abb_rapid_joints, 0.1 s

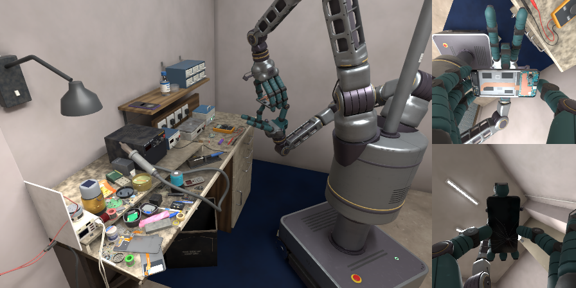R joints 17 114 39 83 62 97 0, 481 294 1009, 0 38 93, 1 93 -38, 58, tips 0 -43 217, 37 159 211, 0 43 221, -37 165 206. L joints -30 6 -48 120 2 55 161, 477 300 1036, 0 -29 -96, 100 -1 0, 160, tips 0 97 232, 37 -90 235, 0 -91 234, -37 -88 235. Torso joints 21. Camera -701 1115 1503, 81 -34 -47, -39 -92 -1
T_ROB_R: MoveAbsJ [17.3,113.9,39.2,82.7,61.8,96.5,-0.4], vmax, fine, tool0;
T_ROB_R: g_MoveTo 57.6;
T_ROB_R: Set_thumb [0.0,-43.4,217.3];
T_ROB_R: Set_index [36.8,159.4,210.9];
T_ROB_R: Set_middle [0.0,42.6,220.9];
T_ROB_R: Set_ring [-36.8,164.6,206.2];
T_ROB_L: MoveAbsJ [-30.3,5.9,-48.3,120.3,1.8,55.2,160.6], vmax, fine, tool0;
T_ROB_L: g_MoveTo 159.7;
T_ROB_L: Set_thumb [0.0,97.1,231.9];
T_ROB_L: Set_index [36.8,-89.9,234.7];
T_ROB_L: Set_middle [0.0,-90.9,234.3];
T_ROB_L: Set_ring [-36.8,-88.0,234.8];
Set_torso [20.6];

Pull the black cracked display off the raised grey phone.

T_ROB_R: MoveAbsJ [17.1,113.9,39.5,82.8,61.8,96.5,-0.5], vmax, fine, tool0;
T_ROB_R: g_MoveTo 57.9;
T_ROB_R: Set_thumb [0.0,-43.4,216.8];
T_ROB_R: Set_index [36.9,165.0,205.8];
T_ROB_R: Set_middle [0.0,40.7,218.6];
T_ROB_R: Set_ring [-36.9,163.9,206.5];
T_ROB_L: MoveAbsJ [-30.0,6.1,-48.3,120.4,2.2,55.0,160.1], vmax, fine, tool0;
T_ROB_L: g_MoveTo 144.7;
T_ROB_L: Set_thumb [0.0,68.1,234.1];
T_ROB_L: Set_index [36.9,-75.0,235.9];
T_ROB_L: Set_middle [0.0,-75.2,235.6];
T_ROB_L: Set_ring [-36.9,-75.8,235.8];
